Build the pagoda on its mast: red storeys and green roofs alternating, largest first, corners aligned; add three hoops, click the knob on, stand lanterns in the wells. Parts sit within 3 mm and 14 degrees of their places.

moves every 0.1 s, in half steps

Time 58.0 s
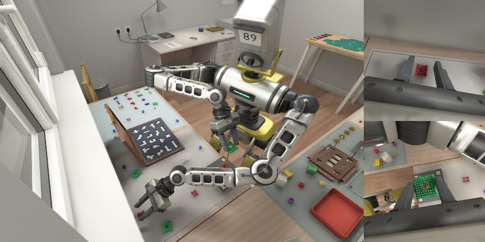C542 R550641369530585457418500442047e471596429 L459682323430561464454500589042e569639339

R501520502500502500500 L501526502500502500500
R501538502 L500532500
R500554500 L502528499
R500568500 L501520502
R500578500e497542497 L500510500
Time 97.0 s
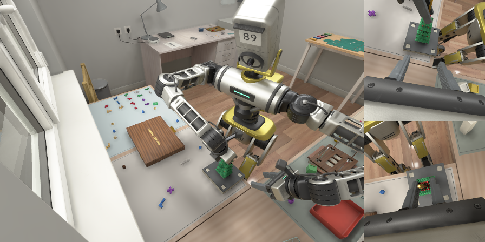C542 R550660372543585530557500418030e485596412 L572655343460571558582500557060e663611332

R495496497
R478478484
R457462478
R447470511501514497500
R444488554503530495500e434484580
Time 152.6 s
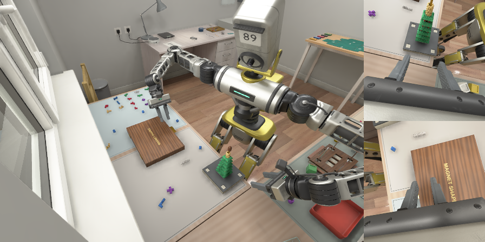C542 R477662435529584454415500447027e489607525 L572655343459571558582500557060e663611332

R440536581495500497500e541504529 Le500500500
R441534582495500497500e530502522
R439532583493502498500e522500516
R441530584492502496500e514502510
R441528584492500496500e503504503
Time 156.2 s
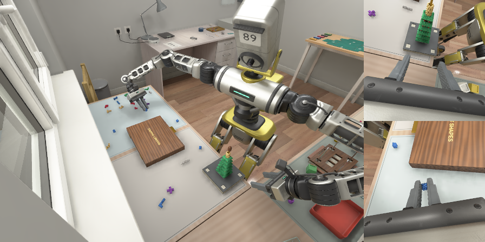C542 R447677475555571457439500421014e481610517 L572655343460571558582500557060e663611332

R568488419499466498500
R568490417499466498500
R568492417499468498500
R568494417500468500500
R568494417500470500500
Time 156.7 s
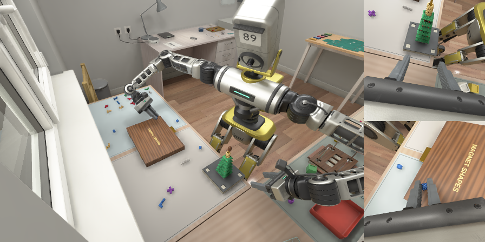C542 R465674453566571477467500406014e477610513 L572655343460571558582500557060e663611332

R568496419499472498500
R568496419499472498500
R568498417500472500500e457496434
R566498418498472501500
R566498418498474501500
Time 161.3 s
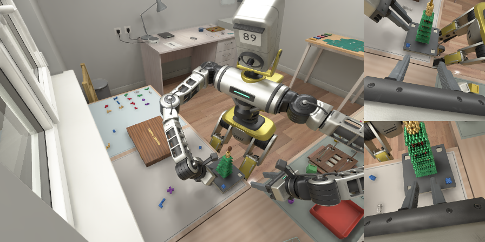C542 R534675366558571541558500419026e485618411 L572655343460571558582500557060e663611332

R446492591
R449494595500496500500
R454496597
R456498598e451484583
R458500598502496499500
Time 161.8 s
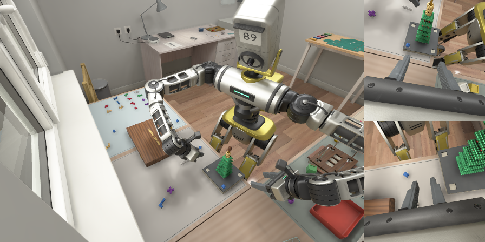C542 R521673392556571542560499420026e467614434 L572655343460571558582500557060e663611332

R461502599502496499503
R463504598
R463504600500496500500
R463506600e487492597
R465508600e495490594
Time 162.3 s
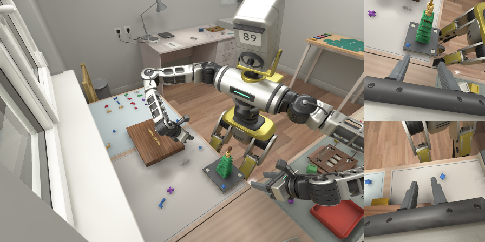C542 R512674417555571543562499422029e460612461 L572655343459571558582500557060e663611332

R467510599503496501500
R467512599
R468512601
R468514601500498500500
R467518599500496500500
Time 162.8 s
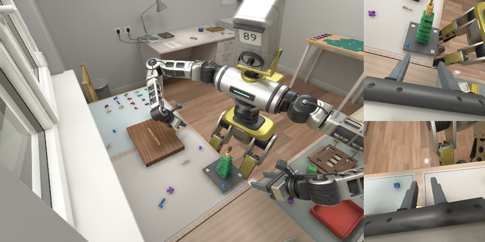C542 R501677447554571545564500423029e464611489 L572655343460571558582500557060e663611332

R469518592
R471518579502498499500
R477516560
R485512538
R492506520501498502500
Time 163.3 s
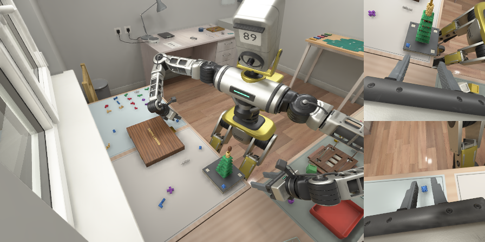C542 R495682466554571546565500424029e472611506 L572655343460571558582500557060e663611332

R496502508
hold
hold
hold
R499512498
R501524497
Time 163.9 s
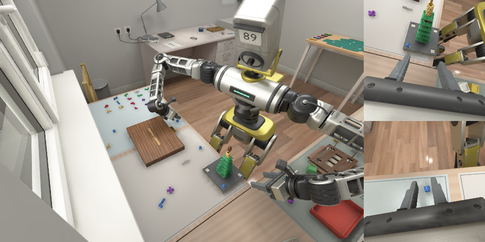C542 R494683467553571546565500424029e472611506 L572655343460571558582500557060e663611332

R502528499
R500528500
R500520500
R500510500
hold
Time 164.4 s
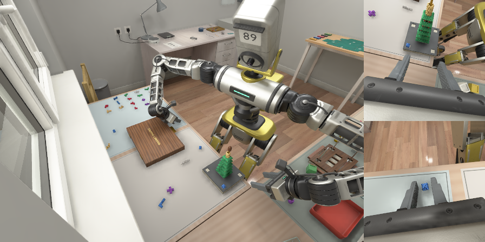C542 R494689467553571546565500424029e470613503 L572655343460571558582500557060e663611332

hold
R500500500500500500480
hold
hold
hold
R500494500
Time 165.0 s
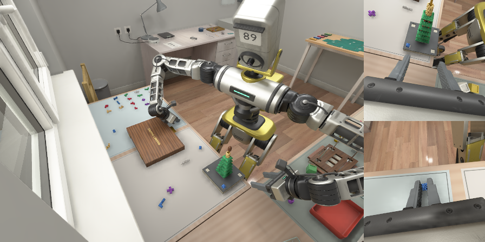C542 R494689467553571546565500424014e470613503 L572655343460571558582500557060e663611332

R500472500
R501448496
R509446476
R519456454501502497500e482490472
R530466429501504497500e467490443
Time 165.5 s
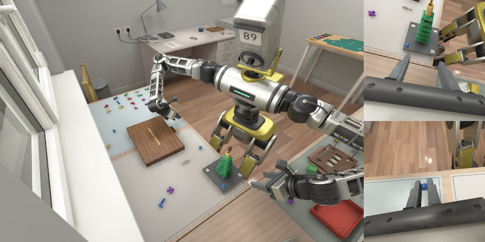C542 R496678462554571546565500424014e470611503 L572655343460571558582500557060e663610332

R536476410500504500500
R538484404500504500500
R539490401499506498500
R541496400
R541498400498504501500e484500398
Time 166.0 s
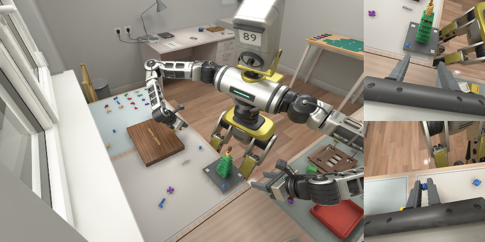C542 R507674436555570545563500422014e461611478 L572655343460571558582500557060e663611332

R541502400498504501500e492500397
R539506399498506501500
R539510399
R539512401499504498500
R539514401e525518402
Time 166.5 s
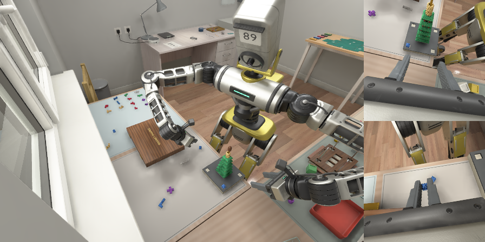C542 R518675409557570543560500420014e462614449 L572655343460571558582500557060e663611332

R539514401498504501500e532514403
R539516401e539516407
R538516404e546520414
R533516415500502500500e547518424
R527514428
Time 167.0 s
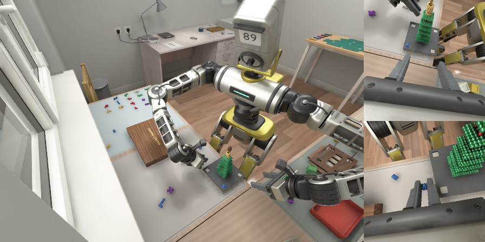C542 R529679383557570542558501419014e474618424 L572655343460571558582500557060e663611332

R519510450498502501500
R512506471
R504504486
R501502496
hold
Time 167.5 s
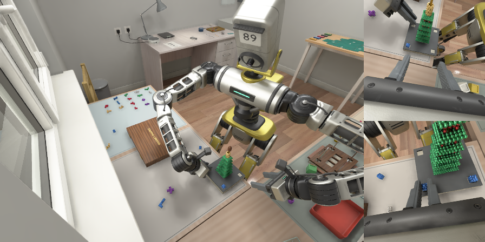C542 R532681375557571541558500418014e479620418 L572655343460571558582500557060e663611332

hold
R500512500
R500522500
R501520502
R501512502
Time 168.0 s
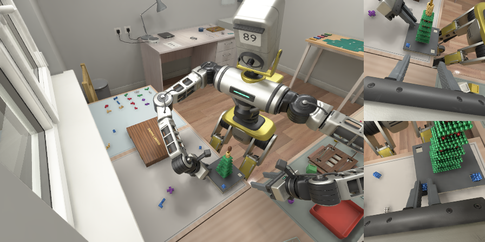C542 R532684375558571541558500418014e479622418 L572655343460571558582500557060e663611332

hold
hold
hold
R499500498500500500512
hold
R500500500
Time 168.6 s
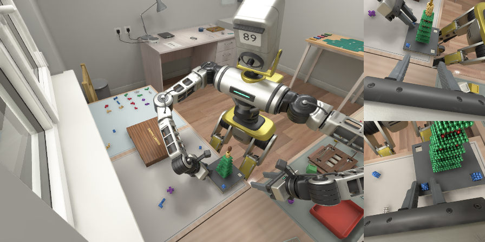C542 R532685375557571541558500418026e480622418 L572655343460571558582500557060e663611332

hold
R500486500
R500460500
R477454507499508503500
R438470522494522508500
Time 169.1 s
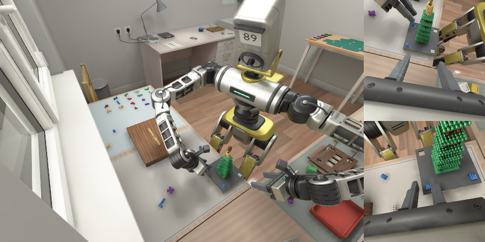C542 R528677376558572537554500416026e477619420 L572655343459571558582500557060e663611332

R412484533491530511500e439464589
R407492539494534513500e446468593
R408496540494534515500e456474592
R409498542495532516500e465478593
R409498544497532516500e474476588
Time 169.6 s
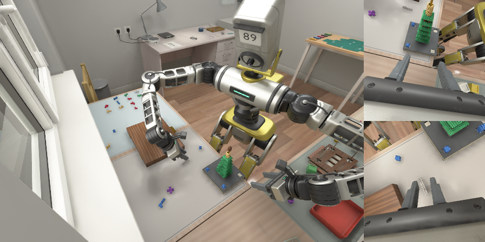C542 R505676386556581516528500404026e463611445 L572655343460571558582500557060e663611332

R411500544499534515500
R412500546499534515500
R412500546499532515500
R410502548501532516500
R410502548501532516500
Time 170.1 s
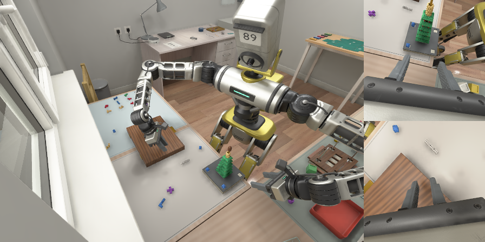C542 R478676400544590497493500400026e460607469 L572655343460571558582500557060e663611332

R410502548501532516503
R410504548503534516500e508488552
R410504548506534517500 Le500500500
R410502548506532517500
R409504549505532515500
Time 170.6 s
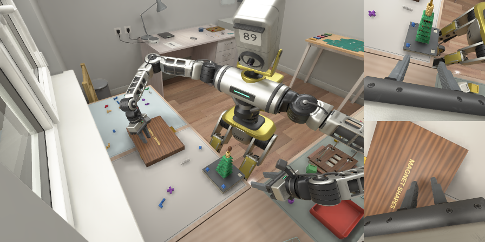C542 R453677413527595488462500407029e462604483 L572655343459571558582500557060e663611332

R409508551507534515500
R409508551509534514500
R410508552509532514500
R408508553511532513500
R404510554511534513500
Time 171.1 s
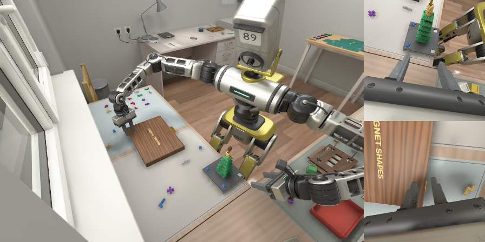C542 R428679428511599490435500424029e464605488 L572655343460571558582500557060e663611332

R403512552513532513500
R403514552512532511500
R410516548509528510500
R423516542509524508500
R441514532508516506500
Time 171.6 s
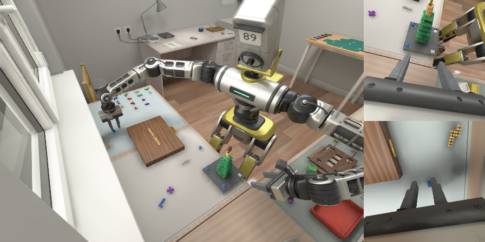C542 R404683441502600498417500444029e462608481 L572655343460571558582500557060e663611332

R462510519506510504500
R480506509
R492502502501502502500
hold
hold
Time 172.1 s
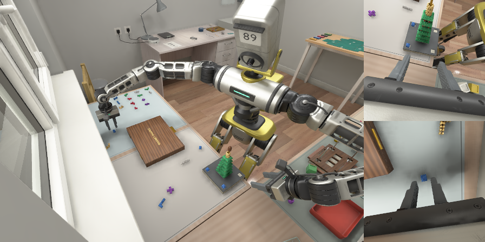C542 R400684443500600500415500447029e461610476 L572655343460571558582500557060e663611332

R502512499
R502524499
R500528500500502500500
R500526500
R500520500
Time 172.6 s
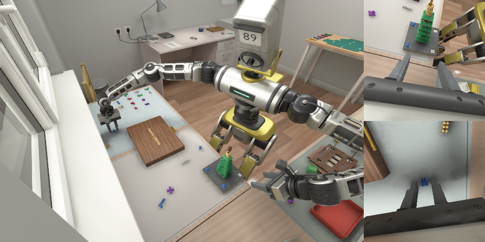C542 R400690443500600500415500448029e461612475 L572655343460571558582500557060e663611332

R499510498
hold
hold
R500500500500500500480
hold
hold
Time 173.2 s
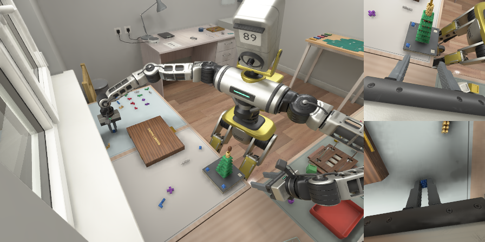C542 R400691443500600500415500448014e461613475 L572655343460571558582500557060e663611332

hold
R500496500
R500472500
R504448499500498500500
R525452481500486500500e504464526 Le499500498
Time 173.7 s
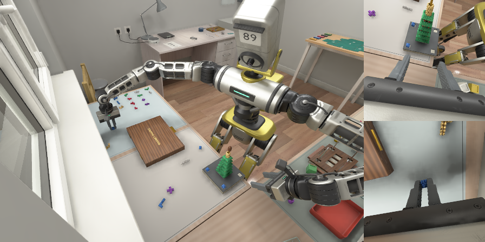C542 R401683442500600500416499446014e461610477 L572655343460571558582500557060e663611332

R551470462500474500500
R571482447500468500500
R584486441499468498500
R592488441499468498500
R595488442500468500500
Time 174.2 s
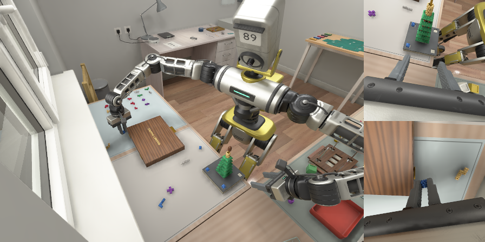C542 R423679427499600500435499424014e462604484 L572655343460571558582500557060e663611332

R596488446500468500500
R597486449499468498500e501482496
R598484453501468497500e499482492
R600482457501468497500
R601482463499468498500
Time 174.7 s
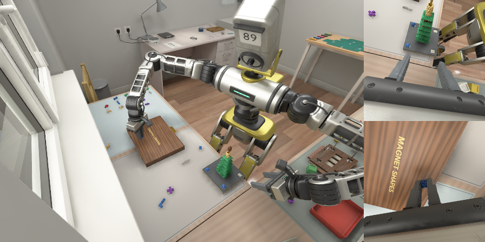C542 R450675414500600500462500408014e462601483 L572655343460571558582500557060e663611332

R603480467500468500500
R604478470500468500500
R603478475499468498500e497482472
R605480479499468498500
R606480482500468500500
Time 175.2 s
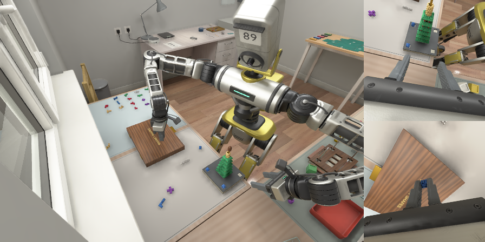C542 R479669407499600500492500400014e462597477 L572655343460571558582500557060e663611332

R607482486500468500500
R608484488501468497500
R608490490501468497500e503478432
R610498488499468498500
R609506486499468498500
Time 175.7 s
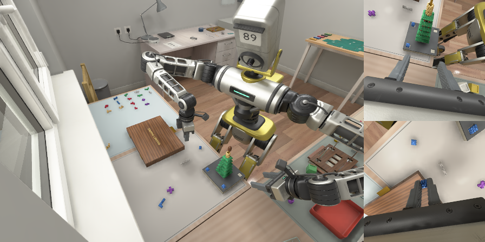C542 R509666404500600500522500403014e462592459 L572655343460571558582500557060e663611332

R608512482499470498500
R604520477500472500500
R601530474500474500500e543510381
R597536468499476498500e553520386
R593542463499476498500e558528395
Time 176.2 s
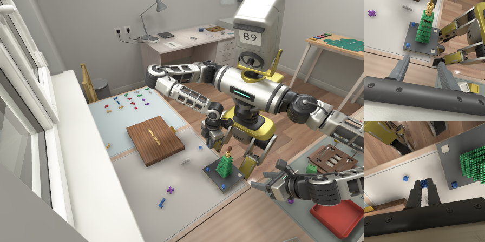C542 R537674397500600500546500411014e472594427 L572655343460571558582500557060e663611332

R586544460499478498500
R576542463500482500500
R554532472500488500500
R532520481497492499500
R514508491497496499500
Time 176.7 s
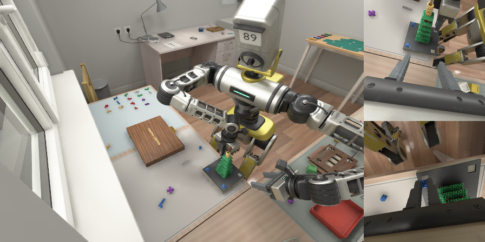C542 R552682389500600500558500418014e487602409 L572655343460571558582500557060e663611332

hold
hold
R498500501
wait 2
R500512500
R500522500
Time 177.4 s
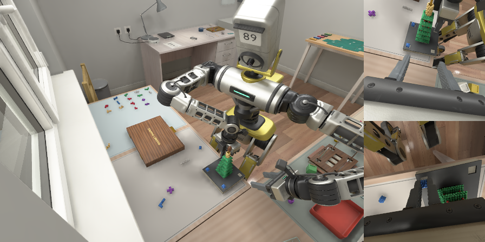C542 R552684389500600500558500418014e487603409 L572655343460571558582500557060e663611332

R500520500
R499512498500502500500
hold
hold
R500500500500500500512
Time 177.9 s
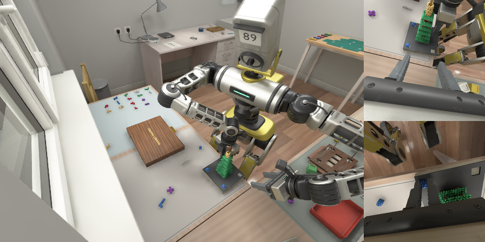C542 R552686389500600500557500418014e487605408 L572655343460571558582500557060e663611332

hold
hold
hold
R500496500 L499500498500498500500
R500474500 L503506491500494500500
R497452503500502500500 L507512483500486500500
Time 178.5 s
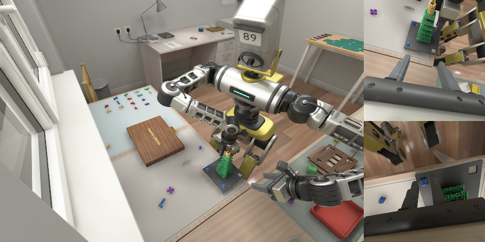C542 R552682389500600500557500418026e487604409 L572656341458571556580500560060e663610332

R485450518500516500500 L510516474500476500500
R473462534500530500500 L513518468500466500500
R459474536500538500500 L514518466500462500500
R451482531500538500503 L513518468500462500500
R444492527502538499500 L513518468500462500500
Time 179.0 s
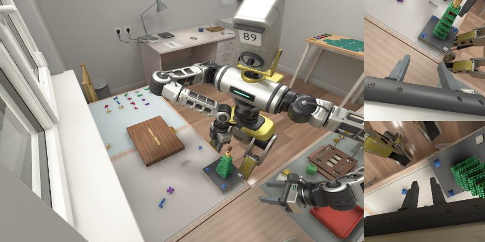C542 R542674397500600499530499405029e478597419 L575661333442571540556500583060e670604339

R439502526502538499500e458492560 L513516468500462500500e519484527
R443514533501536502500 L513516468500462500500
R454522545501536502500 L511518469500464500500
R462532550500536500500 L513520468499464498500
R468538544500534500500 L513522468499462498500
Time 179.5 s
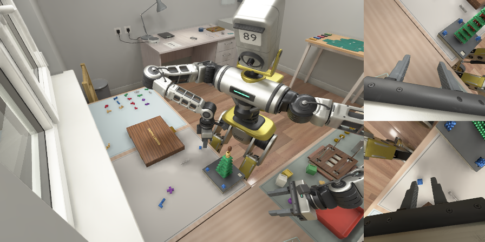C542 R528680408500600500495500400029e468599435 L579666324432571517524500597060e675600346

R474532530500526500500 L512526467500462500500
R480522515500516500500 L513530468500464500500
R489512506 L512528473500472500500
R496504501501502502500 L508522480500482500500
L505514490
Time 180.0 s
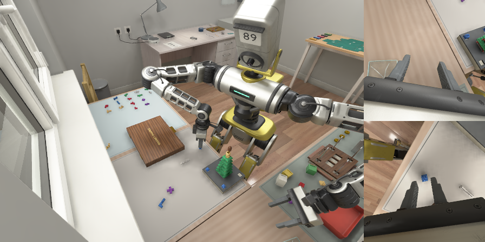C542 R525684411500600500484500401029e465603441 L582673317430571499498499600060e676597347

L503504497498498501500
hold
L500500500500500500500
R500502500
R500512500
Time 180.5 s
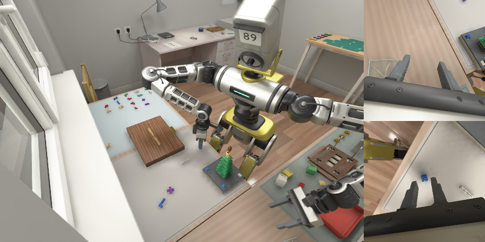C542 R525684411500600500484500401029e465603441 L582673317429571498498500600060e676597347

R500522500
R500528500
R500528500
R500518500
R500508500
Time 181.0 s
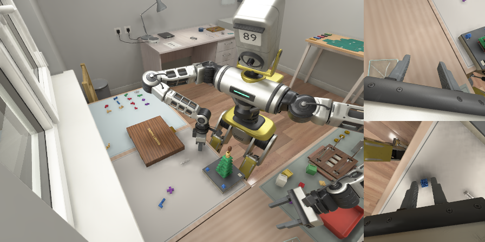C542 R525690411500600500484500401029e465607440 L582673317429571498498500600060e676597347

hold
R500502500
R500500500500500500479
hold
hold
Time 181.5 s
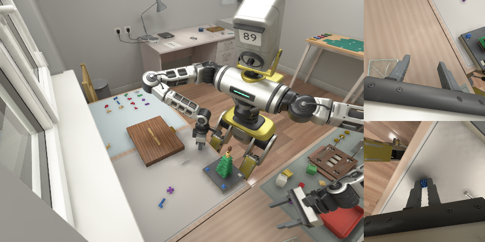C542 R525691411500600500484500401014e465607440 L582673317429571498498500600060e676597347

hold
R500496500
R500472500
R503446497500498500500e499456504
R516428484500494500500e510446486
R532422469502490499500e520446466
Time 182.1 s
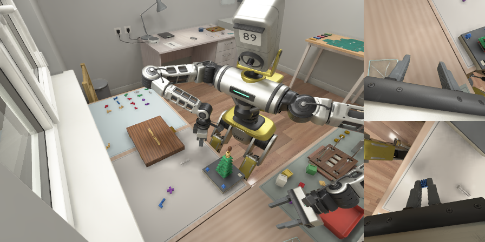C542 R526680410500600499486499401014e466600439 L582673317429571498498500600060e676597347

R548422455502484499500e529448448
R559426449500478500500
R566432445500476500500
R570440444499476498500
R574446444499474498500
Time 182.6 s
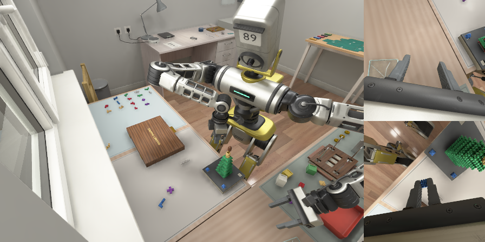C542 R542661396500600500506500400014e478588422 L582673317429571498498500600060e676598347

R578454443500472500500
R585468443500472500500
R589484444499470498500
R583512450497470499500
R571542458497472499500e571520452
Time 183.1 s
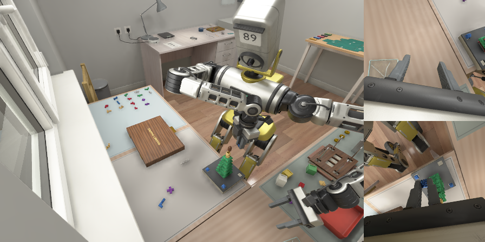C542 R565654381500600500533500406014e498588404 L582673317429571498498500600060e676598347

R547572464500474500500e553536462
R520592466500476500500
R493598465497478499500
R476590464497480499500
R471566469500484500500
